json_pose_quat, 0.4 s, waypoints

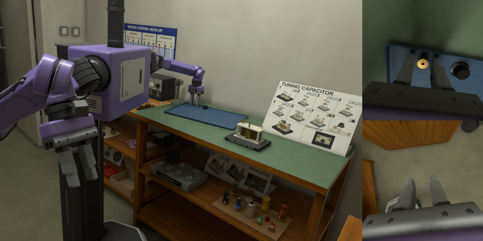R 303 -551 200, 39 -14 -91, -33 -95 1, 31. L 190 786 21, 0 0 -100, 98 -19 0, 35. Base. Camera 622 -971 511, -27 91 -32, 95 31 9
{"right": {"position": [0.303, -0.551, 0.200], "rotation": [0.039, 0.963, -0.161, 0.211], "gripper": 0.031}, "left": {"position": [0.190, 0.786, 0.021], "rotation": [0.000, 0.770, 0.638, -0.001], "gripper": 0.035}, "base": [0.000, 0.000, 0.000]}

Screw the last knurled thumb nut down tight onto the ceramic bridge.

{"left": {"position": [0.191, 0.786, 0.020], "rotation": [0.000, 0.773, 0.635, 0.000], "gripper": 0.000}}
